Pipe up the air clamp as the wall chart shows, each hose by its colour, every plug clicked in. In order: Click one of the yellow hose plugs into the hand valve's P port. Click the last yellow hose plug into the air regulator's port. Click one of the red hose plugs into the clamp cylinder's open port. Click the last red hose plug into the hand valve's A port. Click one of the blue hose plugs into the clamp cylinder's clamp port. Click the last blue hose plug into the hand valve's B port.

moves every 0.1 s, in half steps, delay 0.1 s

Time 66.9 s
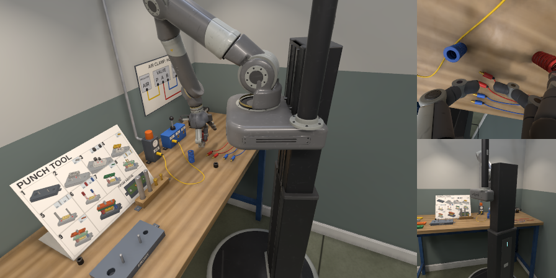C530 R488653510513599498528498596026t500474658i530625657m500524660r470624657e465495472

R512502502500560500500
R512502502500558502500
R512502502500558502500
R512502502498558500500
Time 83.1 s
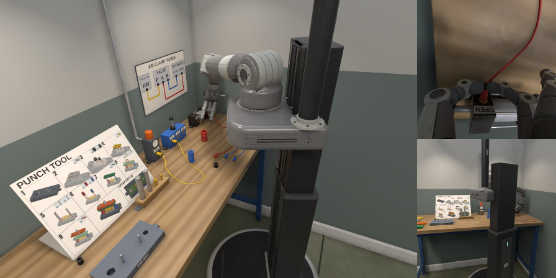C530 R498663617488599488469485406003t500483657i530613666m500510660r470613667e504564532

R453496515i500492505r500498501
R451496514t500520487i500492505
R453496513i500492504
R460496508
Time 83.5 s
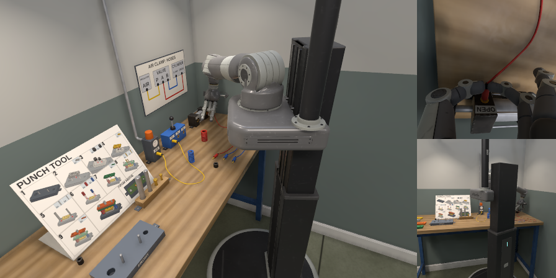C530 R498663618489599488469485406003t500485657i530603672m500512660r470604673e506565533

R469496503i500495502m500463472
R478498499
R485498496
R486498496498500500500
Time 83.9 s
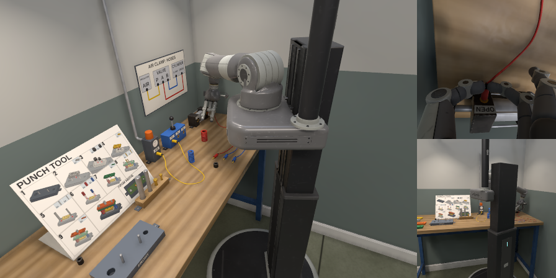C530 R498663617488599488470485406003t500485657i530597675m500511661r470603674e502563532

Rt500520486i500498501
R488498498
hold
hold
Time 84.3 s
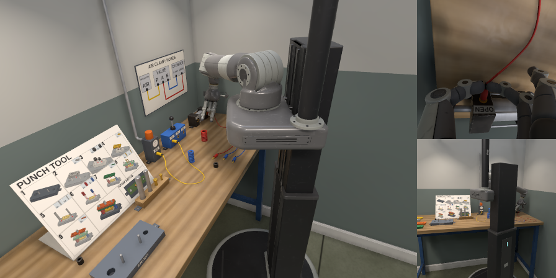C530 R498663617488598488469485406003t500484657i530595676m500510660r470603674e502563532

R496500499t500518488i500503499m500468476r500504498
R500500500t500508494i500514492m500485488r500513491
R500500498t500495499i500524486m500506497r500519486
Rt500490501i500521486m500514500r500514490
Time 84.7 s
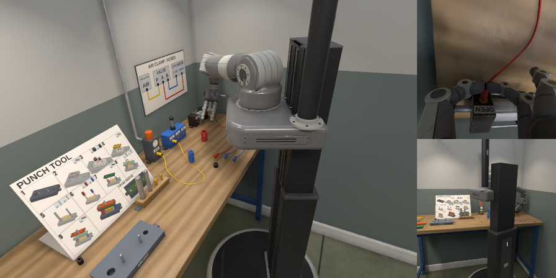C530 R498663617488598488469484406004t500483657i530602672m500510660r470610669e503563532

Rt500490501i500516489m500515500r500508493
Rt500492501i500509492m500512501r500506494
R502498500t500497500m500504500
Rr500504497
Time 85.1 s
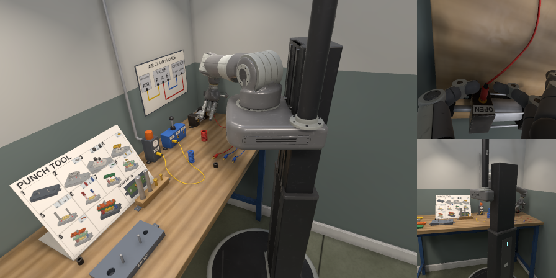C530 R498663617488598488470484406028t500474658i530623658m500525660r470622659e502563532

Rm500498500
hold
R498500498
R497502495
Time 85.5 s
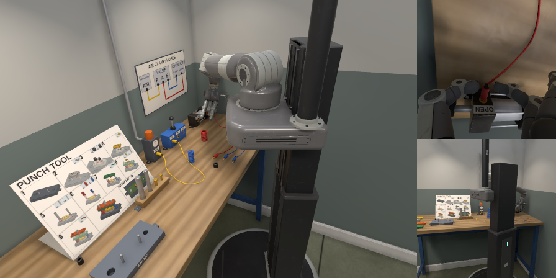C530 R498662617488598488470484406027t500474657i530624657m500524660r470625657e503563532

R497504493
hold
R500500498
hold
hold
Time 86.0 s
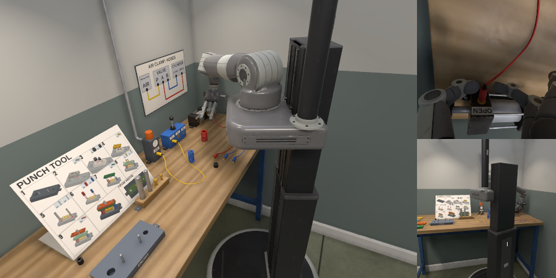C530 R498663616488598488470484406027t500474657i530625657m500523660r470625657e501562531

R498498500t500504500m500496500
Rt500505500
Rm500496500
Rt500504500m500496500
R500502498m500496500
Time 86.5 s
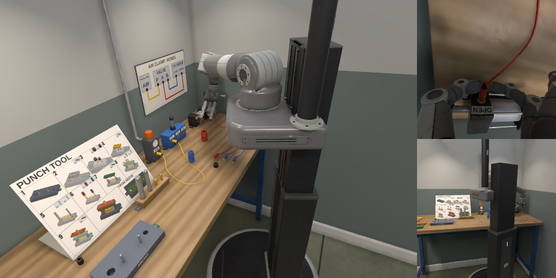C530 R498663616488598488470484406019t500477658i530625657m500520660r470625657e501562531

Rt500503500m500496500
R500500500t500501500m500496500
Rt500498500m500496501
Rt500498500m500496501
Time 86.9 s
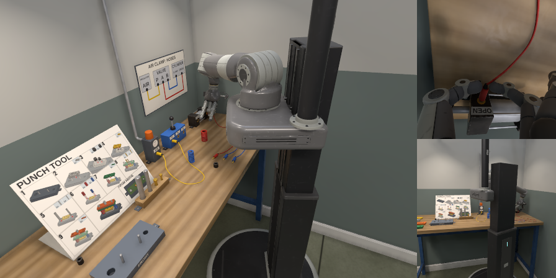C530 R498663616488598488470484406012t500480658i530625657m500515660r470625657e501562531

Rm500495500
Rm500494500
Rm500494500
Rm500494499
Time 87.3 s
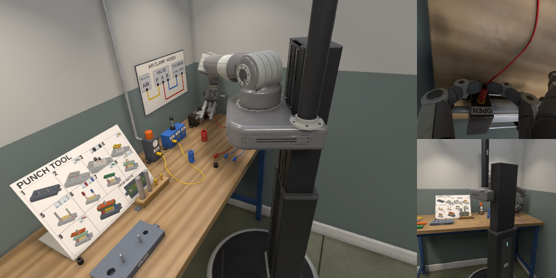C530 R498663616488598488470484406010t500478658i530625657m500511661r470625657e501562531

Rt500506498i500499501m500493496r500499501
Rt500512495i500495504m500485490r500496504
R493498503t500514494i500493506m500483488r500491508
R487496506i500492506m500482489r500491507
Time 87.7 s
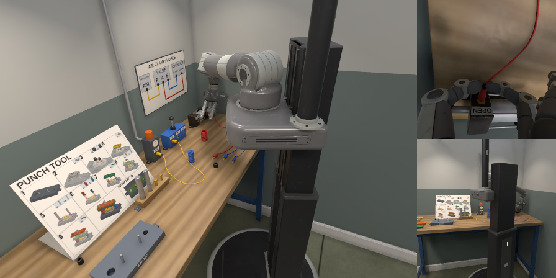C530 R498663616488598488470485406006t500479658i530623658m500508661r470624658e501562531

R481494507t500514493i500492506m500479486r500492506
R474494508t500516491i500492506m500476483r500492506
R470494511t500518490i500492505m500472480r500492505
R466494513t500520488i500492505m500469477r500492505
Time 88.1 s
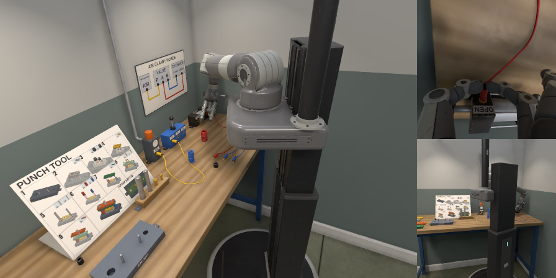C530 R498663617488599488469485406004t500482658i530614665m500509660r470613666e503563532

R457494513t500521486i500492505m500466473r500493504
R451494514t500521486i500492504m500464472r500493504
R451494514i500492504r500493504
R453494513i500493504r500494503
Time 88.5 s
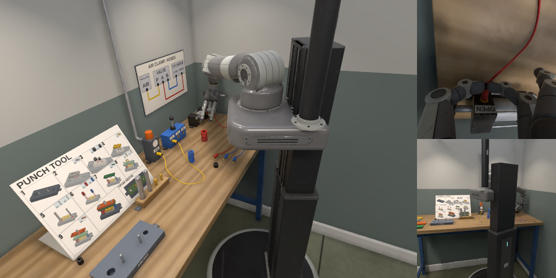C530 R498663618489599488469485406003t500484657i530604671m500511661r470604672e506565533

R460496508
R469496503i500496503r500497501
R478498499i500496502r500497501
R486498496
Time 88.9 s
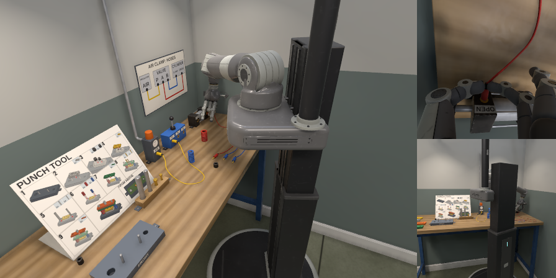C530 R498663617488599488469485406003t500484657i530597675m500510661r470598675e504564532

R486498496
hold
R486500498
R488500500
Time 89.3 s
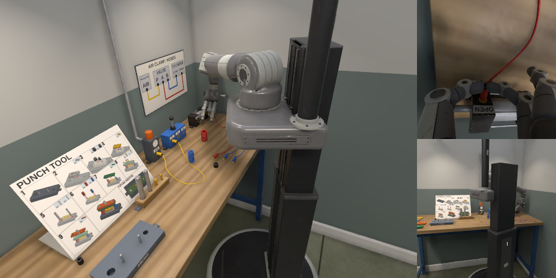C530 R498663617488599488469485406003t500483658i530594676m500509661r470595676e502563532

hold
hold
R494500499i500501499m500466473
R500500500t500514491i500510495m500477482r500508496
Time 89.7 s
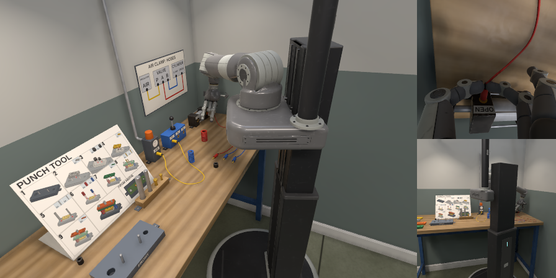C530 R498663617488598488469484406002t500483658i530594676m500509661r470595676e503563532

Rt500500498i500517491m500499494r500517491
Rt500491501i500523486m500513499r500527483
Rt500490502m500515500r500522484
R500500498t500490502i500514490m500515501r500511491
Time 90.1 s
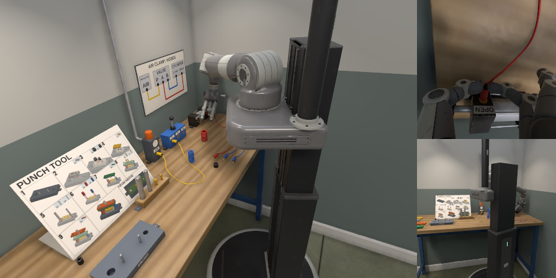C530 R498663617488598488470484406013t500479657i530613666m500515659r470617664e503563532

Rt500496500i500509493m500507501r500505496
Rm500501500r500505496
Rt500501499
R500500500t500501500r500501499
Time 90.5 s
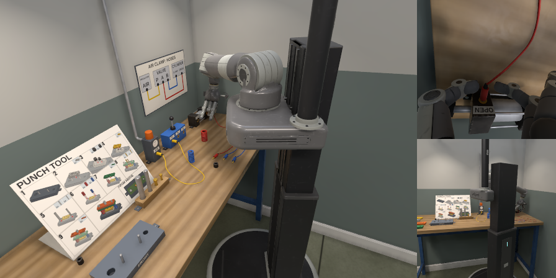C530 R498663617488598488470484406028t500473658i530625657m500525660r470624658e502563532

R498500500r500501499
R496500497
R497500495
R499500496
hold
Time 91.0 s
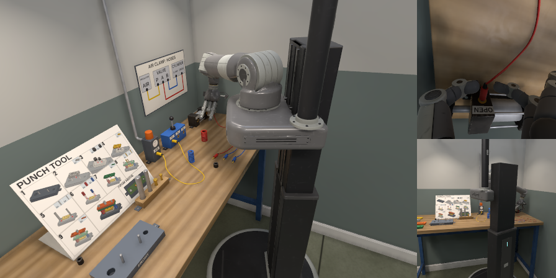C530 R497663616488598488470484406027t500474658i530625657m500524660r470623658e502563532

hold
R500498500t500504500m500496500
Rm500495500
Rt500504500m500495500
Rt500504500m500495500
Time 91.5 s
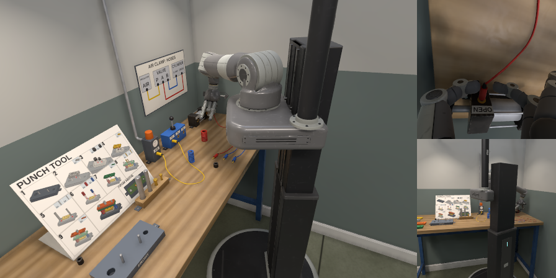C530 R497663616488598488470484406022t500477658i530625657m500521660r470623658e501562532

Rm500495500
Rt500503500m500495500
Rt500504500m500495500
Rt500499499m500495500
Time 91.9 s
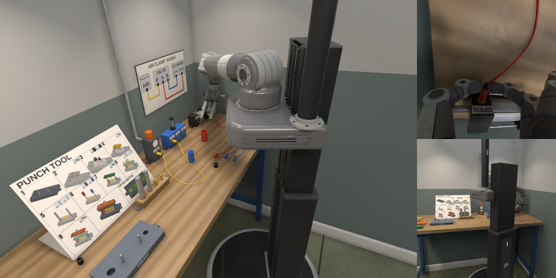C530 R497663616488598488470484406013t500480658i530625657m500515660r470623658e501562532

Rt500498499m500495500
Rm500495500
Rm500498500
Rt500508497i500498502m500490494r500499500
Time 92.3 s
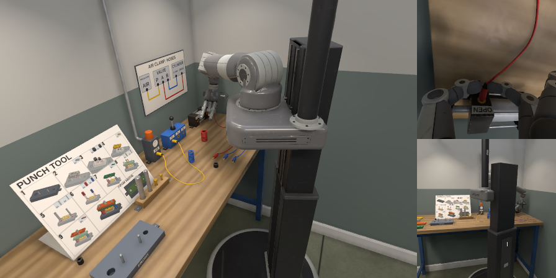C530 R497663616488598488470484406010t500478658i530625657m500511661r470623658e501562532

R498500500t500513494i500493506m500484489r500495504
R493502503i500491508m500484490r500492507
R487502504t500511495i500491507r500493505
R481500507t500513494i500492506m500481488r500495504
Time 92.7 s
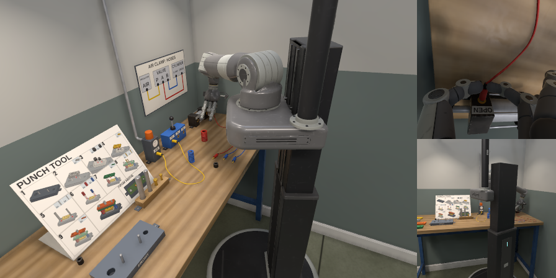C530 R498663616488599488470484406005t500481657i530619662m500510659r470616665e502563532

R476500510t500515492i500492506m500478485r500495503
R472500512t500517491i500492505m500474482r500493504
R466500513t500518489i500493504m500470479r500495503
R459500514t500519488i500497502m500467476r500493504
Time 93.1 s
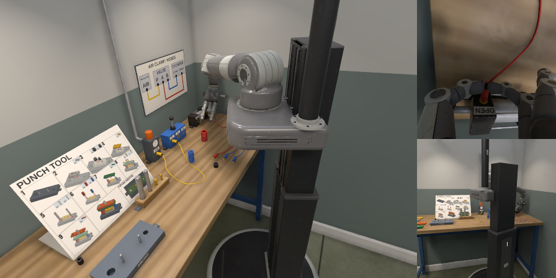C530 R498663617488599488469485406005t500484657i530610669m500512660r470608670e505564532

R453500515t500519487i500495503m500465474r500493504
R451498514i500494503
R451498513t500517488i500497502r500496502
R460498508i500497501
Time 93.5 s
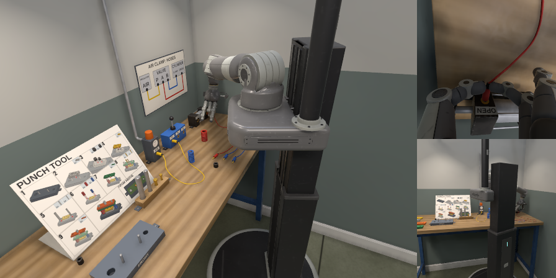C530 R498664618488599488469485406004t500487656i530603673m500514660r470601674e507566533

R469496501
R478496499i500499500r500498501
R485496496i500497501r500498501
R486498496i500496502
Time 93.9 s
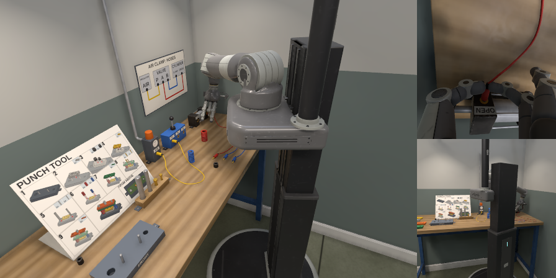C530 R498663617488599488470485406004t500486656i530600674m500513660r470599675e503563532

R486498498
R488498500
hold
hold
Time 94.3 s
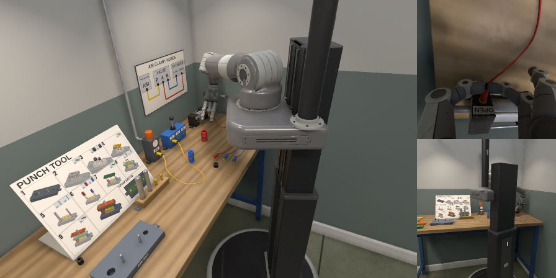C530 R497663617488598488470485406003t500485657i530596676m500511660r470597676e503563532

R494500499i500499500m500466475
R498500500t500513492i500507496m500475483r500506496
R500500500t500500498i500517491m500495495r500519488
Rt500491501i500522487m500510500r500520488
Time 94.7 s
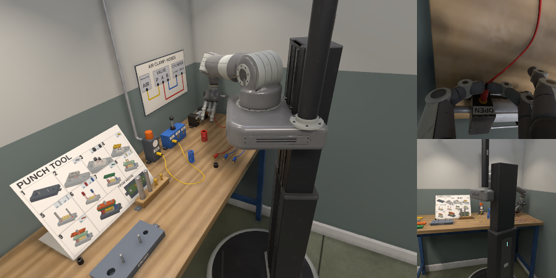C530 R498663617488598488470484406004t500485657i530596676m500511660r470598675e503563532

Rt500490501i500518488m500513500r500516489
Rt500490502m500514501r500512490
Rt500495501i500507494m500507501
Ri500505495m500502500
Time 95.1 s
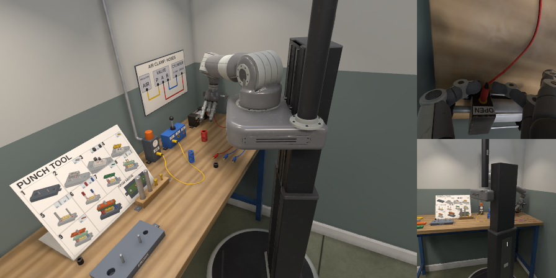C530 R497663617488598488470484406024t500476657i530619662m500522660r470619662e503563532

Ri500504496m500499500
Rt500501500i500505496
R498498498m500499500
R499498494i500504496
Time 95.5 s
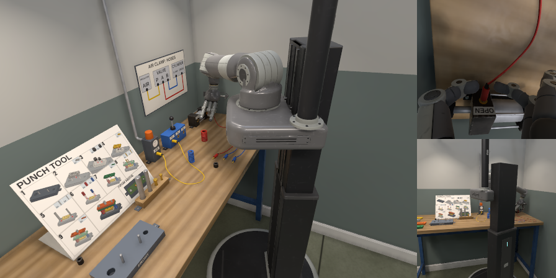C530 R498663617488598488470484406028t500474658i530621660m500524660r470624657e503563532

R499496492i500501499
R501498494
hold
hold
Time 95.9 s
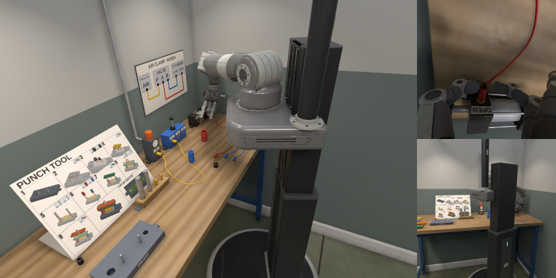C530 R498663616488598488470485406026t500474658i530625657m500524660r470625657e501561531

hold
R500498500t500504500m500495500
hold
Rt500504500m500495500
Rt500503500m500495500
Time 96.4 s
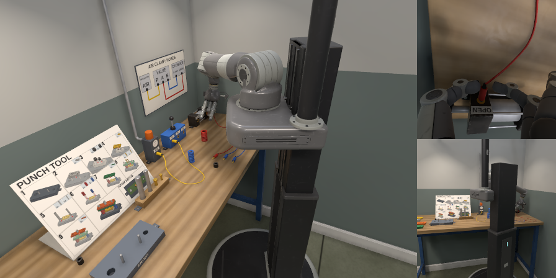C530 R498663616488598488470484406021t500477658i530625657m500521660r470625657e501562531

Rt500503500m500495500
Rt500503500m500495500
Rt500498500m500495500
Rm500495500
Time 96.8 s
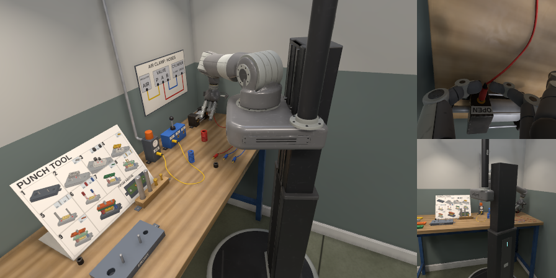C530 R498663616488598488470484406012t500480658i530625657m500515660r470625657e501562531

Rm500495500
Rm500495500
Rm500495500
Rm500494500
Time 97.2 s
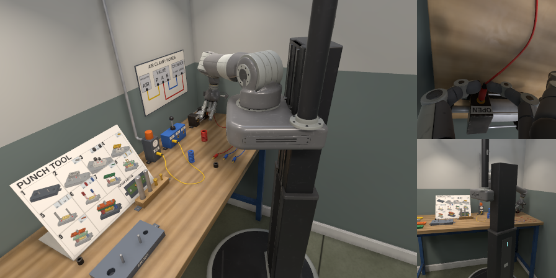C530 R498663616488598488470484406010t500477658i530625657m500510661r470625657e501561531

Rm500494499
R494502501t500506498i500499501m500494496r500499501
R490502500t500515494i500495504m500482488r500496504
R486500502t500522489i500493506m500472478r500493506
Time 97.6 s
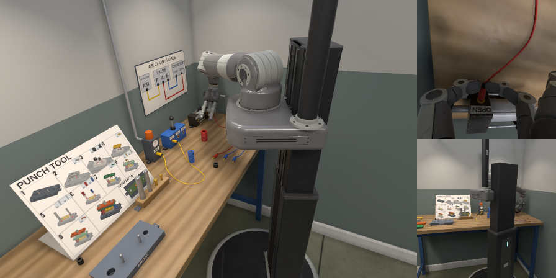C530 R497663616488599488470485406007t500477658i530625657m500507661r470624657e501562531

R480500501t500524486i500493506m500467473r500492506
R476500500i500492506r500492506
R472500500t500522486i500492506r500492506
Rt500522486i500492506m500466472r500492505
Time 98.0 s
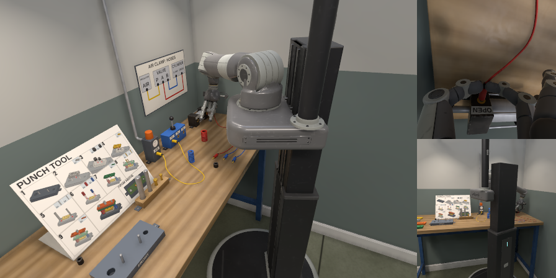C530 R497663616488599488469485406003t500481657i530617664m500507660r470616664e501562531

R471498502i500492505r500492505
Ri500492505r500492505
Ri500494504r500492505
Ri500493504r500492505
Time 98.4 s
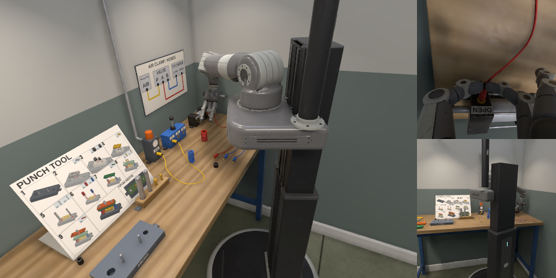C530 R497663616488599488468485406003t500481657i530606671m500507660r470607670e501562531

Ri500495502r500491504
Ri500498501
R467500501i500498501r500495502
R464500500i500496502
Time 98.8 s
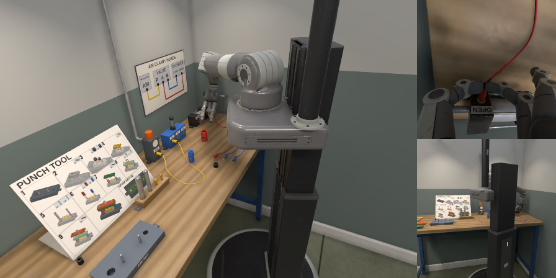C530 R497663616488599488468485406003t500481657i530601674m500507660r470595676e501562531

R459498502t500522486i500497501
R457500501
R457500501i500498501
hold
hold
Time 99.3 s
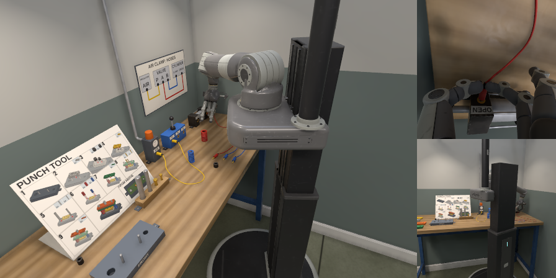C530 R497663616488599488468485407003t500481657i530597676m500508660r470594676e501562531

R455496503
R453492503
R451494502
R447496504
hold
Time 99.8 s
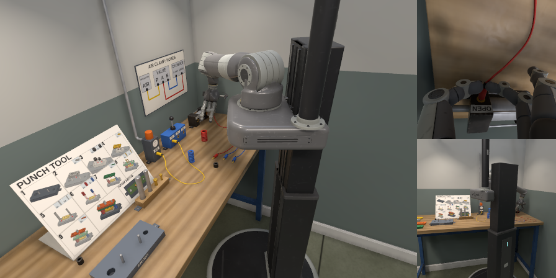C530 R497663616489599488468485407003t500481657i530595676m500508660r470594676e501562531

hold
hold
R446496506
R446494508
R442494509
